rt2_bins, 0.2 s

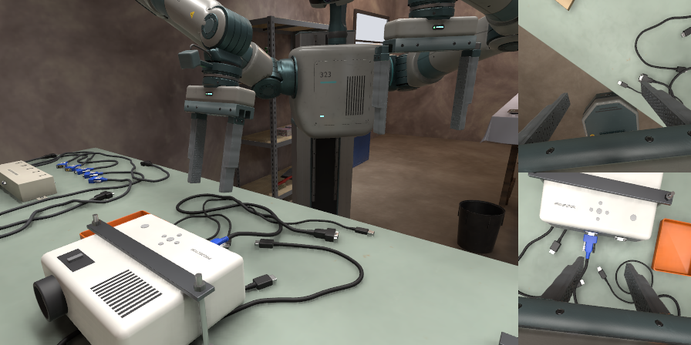R 631 -402 948, 17 -18 -97, -69 -73 1, 73. L 654 -34 1036, 0 0 -100, 0 -100 0, 128. Camera 1194 -345 1137, -95 6 -30, 7 100 -4

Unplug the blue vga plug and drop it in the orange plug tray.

0 142 133 114 128 128 128 110 128 128 128 128 128 128 0
